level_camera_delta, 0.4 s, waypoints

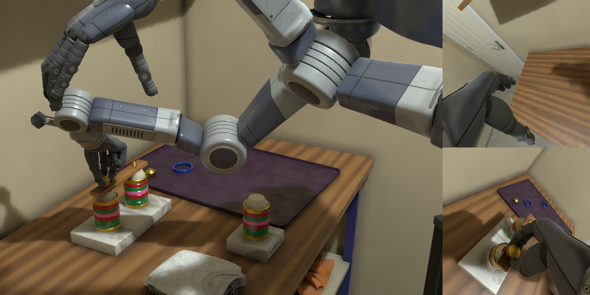R -271 566 1123, 0 100 0, 26 0 97, 18, tips 9 32 123, 24 65 125, 6 65 124, -10 42 56, -22 42 51. L -149 213 668, 0 100 0, 95 0 30, 96, tips 15 12 123, 21 -106 124, 4 -106 125, -13 -107 122, -28 -104 102. Base. Camera 721, 0 40 92, 100 1 0

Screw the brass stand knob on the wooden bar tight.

R501499500500528500483t513525491i498488496m500492497r499501500l500500500 L501500500500500500500 B500501500
